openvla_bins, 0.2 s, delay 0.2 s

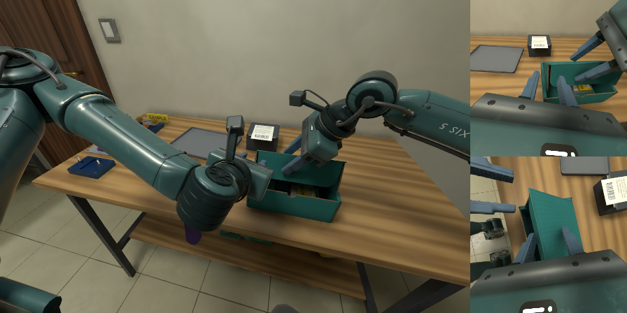R 130 8 448, -40 51 76, 26 -73 63, 51. L 39 11 415, 35 -19 92, 89 38 -26, 36. Base. Camera 410, 0 -81 -58

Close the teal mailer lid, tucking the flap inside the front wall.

126 138 129 142 129 125 168 124 113 131 140 139 166 84 128 128 128
